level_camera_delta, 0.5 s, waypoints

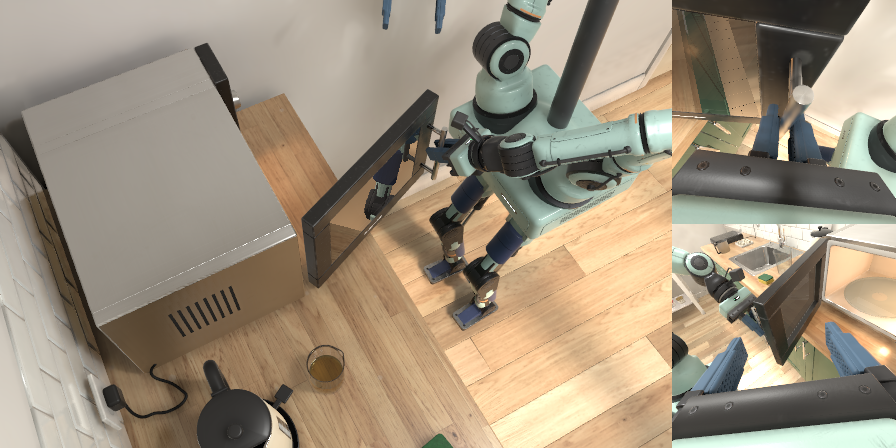R 142 916 953, -9 38 -92, -100 -3 9, 94. L 198 1080 761, -53 66 53, 70 0 71, 16. Camera 1242, -1 88 48, 100 1 0

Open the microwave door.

R500500500 L573501393500520499484
